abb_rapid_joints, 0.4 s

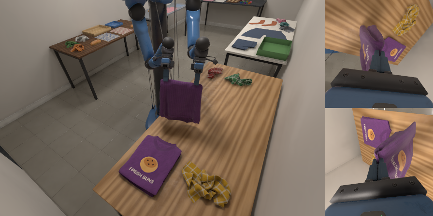R joints -18 14 128 -28 -111 -56, 533 -170 1213, 54 -28 -79, -65 45 -61, 6. L joints -20 40 89 6 -111 -100, 639 -12 1215, 27 -20 -94, 79 -51 33, 4. Torso joints 841. Base. Camera 1369 -457 1798, -70 21 -68, 32 95 -4
T_ROB_R: MoveAbsJ [-18.1,14.0,128.1,-27.8,-111.1,-56.4], vmax, fine, tool0;
T_ROB_R: g_MoveTo 6.4;
T_ROB_L: MoveAbsJ [-20.2,40.2,89.3,5.6,-110.6,-99.9], vmax, fine, tool0;
T_ROB_L: g_MoveTo 4.3;
Set_torso [841.0];
Set_base [0.0,0.0,0.0];

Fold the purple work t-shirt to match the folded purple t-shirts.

T_ROB_R: MoveAbsJ [-19.1,15.9,123.0,-31.9,-111.4,-49.6], vmax, fine, tool0;
T_ROB_R: g_MoveTo 6.2;
T_ROB_L: MoveAbsJ [-20.2,45.0,78.0,7.3,-105.0,-107.4], vmax, fine, tool0;
T_ROB_L: g_MoveTo 0.0;
Set_base [-0.1,-0.1,0.0];
